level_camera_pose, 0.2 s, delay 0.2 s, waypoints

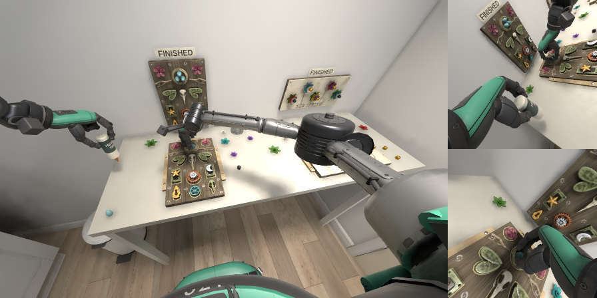R -149 452 457, 0 100 -2, -53 2 85, 13, tips 14 32 124, 23 59 125, 6 60 125, -10 41 61, -22 40 55. L -387 336 358, 5 99 10, -48 11 -87, 28, tips 15 -25 124, 24 -67 125, 6 -68 125, -10 -43 55, -22 -42 51. Base. Head -12 42. Camera 498, 1 72 69, 100 -1 0
R463613364500600498447502585013t500500500i500500500m500500500r500500500l500500500 L403584340505599510452511413028t500500500i500500500m500500500r500500500l500500500 B500500500 E500500

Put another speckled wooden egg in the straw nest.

R463612364500600499447501585017t500498500i500502500 L403584339505599510452511413013t500491498i499504499m500503499l501501501 E500499
